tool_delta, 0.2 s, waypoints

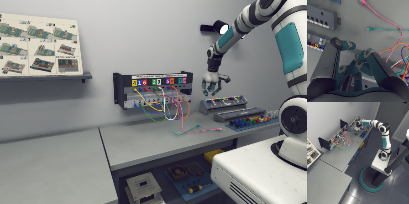R 352 216 979, 6 96 26, -97 -1 24, 20, tips 0 -22 145, -15 5 113, 9 13 147, -9 13 146, 21 8 89. Base. Camera 1308, 0 27 96, 100 -2 0

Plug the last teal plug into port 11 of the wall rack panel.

R503478501504503512499t500500500i496501494m500500499r500500500l499499504 B500500500
